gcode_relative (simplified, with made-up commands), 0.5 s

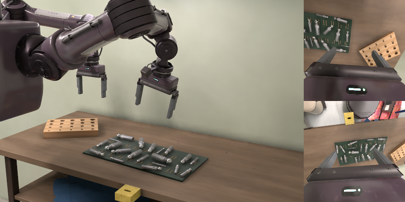R 342 -403 266, 8 23 -97, 1 97 23, 110. L 509 -22 233, 0 0 -100, 0 100 0, 110. Base. Camera -659 -928 586, 85 45 -25, 47 -88 2

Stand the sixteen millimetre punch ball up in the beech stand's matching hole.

T1 G91 G1 X28.2 Y67.5 Z-59.5 A11.4 B-3.8 C7.9 S110.0
